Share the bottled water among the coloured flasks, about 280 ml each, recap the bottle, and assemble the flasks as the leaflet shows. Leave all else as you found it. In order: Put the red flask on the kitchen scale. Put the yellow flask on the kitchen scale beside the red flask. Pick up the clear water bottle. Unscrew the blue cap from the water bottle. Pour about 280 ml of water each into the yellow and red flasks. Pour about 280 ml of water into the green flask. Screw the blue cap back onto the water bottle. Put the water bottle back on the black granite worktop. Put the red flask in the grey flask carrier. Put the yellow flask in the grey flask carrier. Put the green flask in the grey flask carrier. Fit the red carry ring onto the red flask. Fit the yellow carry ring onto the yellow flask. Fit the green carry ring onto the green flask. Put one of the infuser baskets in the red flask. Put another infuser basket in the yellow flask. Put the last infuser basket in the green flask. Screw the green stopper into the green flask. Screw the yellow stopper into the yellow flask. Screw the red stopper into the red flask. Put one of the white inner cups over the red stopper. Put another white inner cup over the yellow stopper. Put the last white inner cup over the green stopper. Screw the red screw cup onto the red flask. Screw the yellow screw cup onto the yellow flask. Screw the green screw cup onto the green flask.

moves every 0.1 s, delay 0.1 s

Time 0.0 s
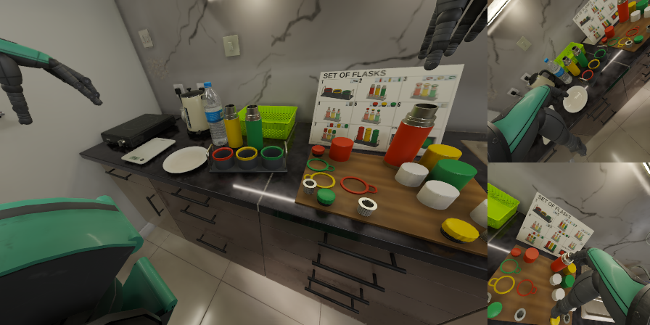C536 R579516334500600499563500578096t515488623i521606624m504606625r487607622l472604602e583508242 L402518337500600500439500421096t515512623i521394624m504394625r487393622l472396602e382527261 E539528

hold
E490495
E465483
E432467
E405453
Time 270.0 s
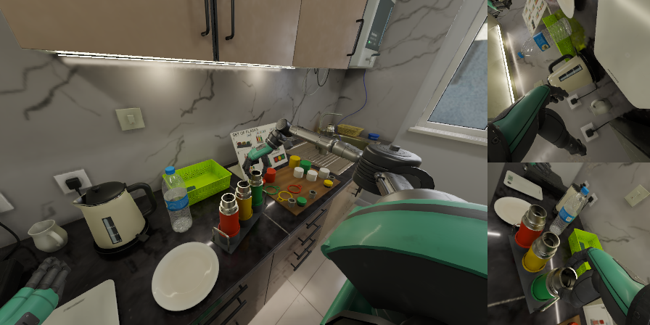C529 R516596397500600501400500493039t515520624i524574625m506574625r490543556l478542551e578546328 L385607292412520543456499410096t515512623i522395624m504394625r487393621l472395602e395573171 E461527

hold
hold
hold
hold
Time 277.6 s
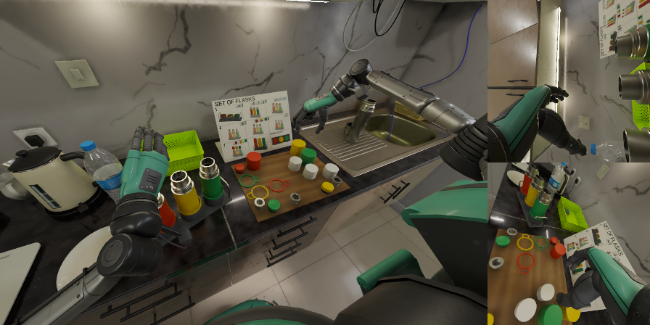C542 R562581387501600501402501522055t515511624i524582625m507582625r490540566l479539560e603540304 L440565323427520566453555431096t515512623i522395624m504394625r487393621l472395602e399589224 E477540

hold
hold
hold
hold
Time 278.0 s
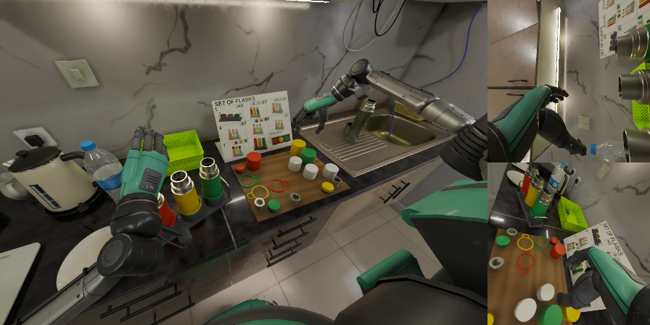C542 R562581387501600501402501522055t515511624i524582625m507582625r490540566l479539560e603540304 L440565323427520566453555431096t515512623i522395624m504394625r487393621l472395602e399589224 E477540

hold
hold
hold
hold
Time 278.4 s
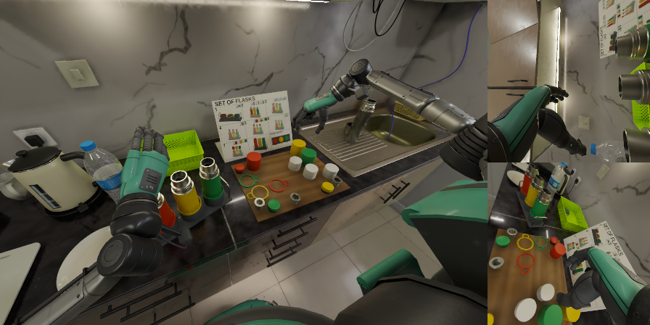C542 R562581387501600501402501522055t515511624i524582625m507582625r490540566l479539560e603540304 L440565323427520566453555431096t515512623i522395624m504394625r487393621l472395602e399589224 E477540

hold
hold
hold
hold
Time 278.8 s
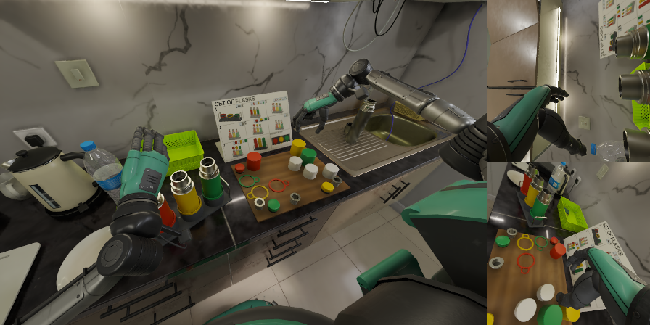C542 R562581387501600501402501522055t515511624i524582625m507582625r490540566l479539560e603540304 L440565323427520566453555431096t515512623i522395624m504394625r487393621l472395602e399589224 E477540

hold
hold
hold
hold
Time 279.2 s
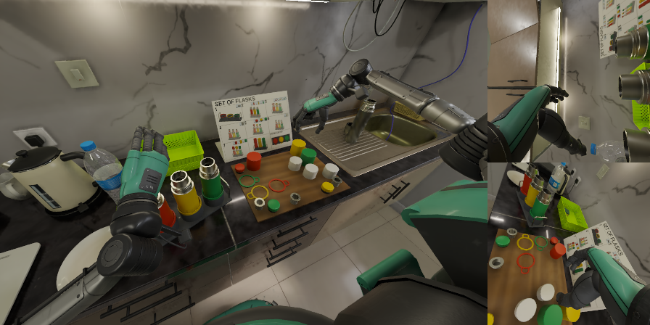C542 R562581387501600501402501522055t515511624i524582625m507582625r490540566l479539560e603540304 L440565323427520566453555431096t515512623i522395624m504394625r487393621l472395602e399589224 E477540

hold
hold
hold
hold
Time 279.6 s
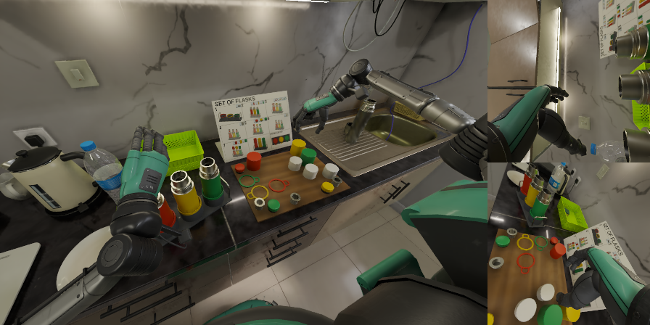C542 R562581387501600501402501522055t515511624i524582625m507582625r490540566l479539560e603540304 L440565323427520566453555431096t515512623i522395624m504394625r487393621l472395602e399589224 E477540

hold
hold
hold
hold
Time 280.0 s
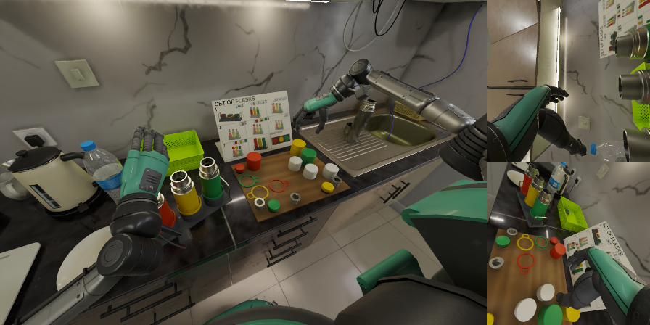C542 R562581387501600501402501522055t515511624i524582625m507582625r490540566l479539560e603540304 L440565323427520566453555431096t515512623i522395624m504394625r487393621l472395602e399589224 E477540

hold
hold
hold
hold
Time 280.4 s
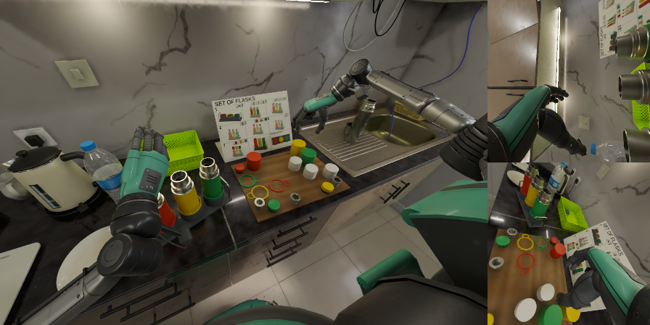C542 R562581387501600501402501522055t515511624i524582625m507582625r490540566l479539560e603540304 L440565323427520566453555431096t515512623i522395624m504394625r487393621l472395602e399589224 E477540

hold
hold
hold
hold
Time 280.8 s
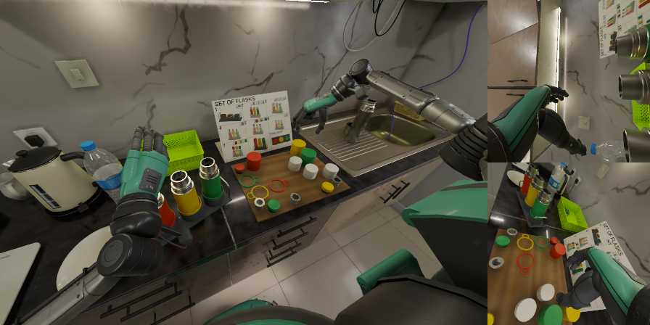C542 R562581387501600501402501522055t515511624i524582625m507582625r490540566l479539560e603540304 L440565323427520566453555431096t515512623i522395624m504394625r487393621l472395602e399589224 E477540

hold
hold
hold
hold
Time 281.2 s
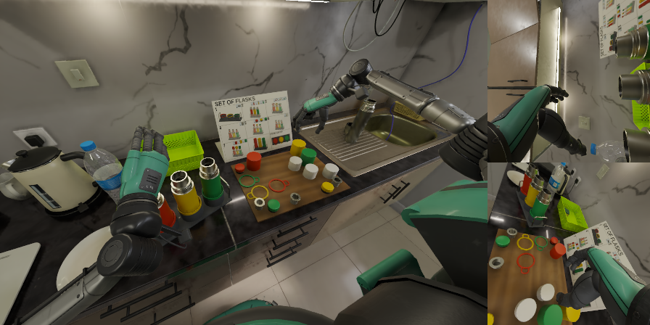C542 R562581387501600501402501522055t515511624i524582625m507582625r490540566l479539560e603540304 L440565323427520566453555431096t515512623i522395624m504394625r487393621l472395602e399589224 E477540

hold
hold
hold
hold
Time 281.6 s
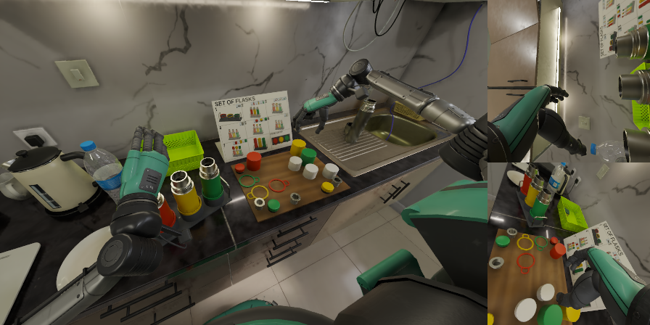C542 R562581387501600501402501522055t515511624i524582625m507582625r490540566l479539560e603540304 L440565323427520566453555431096t515512623i522395624m504394625r487393621l472395602e399589224 E477540

hold
hold
hold
hold
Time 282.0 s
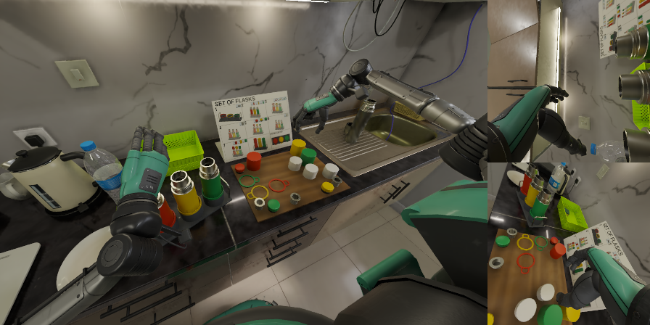C542 R562581387501600501402501522055t515511624i524582625m507582625r490540566l479539560e603540304 L440565323427520566453555431096t515512623i522395624m504394625r487393621l472395602e399589224 E477540

hold
hold
hold
hold
